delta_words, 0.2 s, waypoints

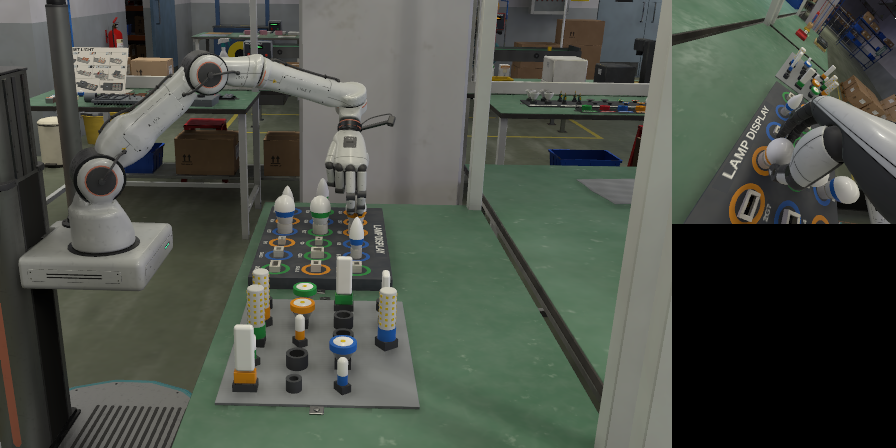R 60 559 1807, 1 100 0, -5 0 -100, 47, tips 21 31 177, 33 100 178, 9 99 178, -14 61 79, -31 59 72. Base. Camera 662, 0 32 95, 100 -1 0

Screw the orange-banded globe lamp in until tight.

R right 1 cw 15 tipleft 1 close 15t503516498i499493499m500493498r500500500l501500500 B500500500
